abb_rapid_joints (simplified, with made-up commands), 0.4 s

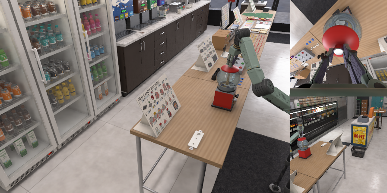R joints -44 120 50 70 61 115 165, 690 -44 367, 16 -29 -94, 59 79 -14, 28. Torso joints 568. Base. Camera 502 1504 998, 43 -73 -53, -87 -50 -3
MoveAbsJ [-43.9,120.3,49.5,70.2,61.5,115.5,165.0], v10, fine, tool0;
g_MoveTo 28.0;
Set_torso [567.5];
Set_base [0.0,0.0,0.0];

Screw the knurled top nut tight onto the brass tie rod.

MoveAbsJ [-44.0,120.3,49.5,70.7,61.9,115.2,164.8], v10, fine, tool0;
g_MoveTo 40.2;
Set_base [0.1,-0.1,0.0];
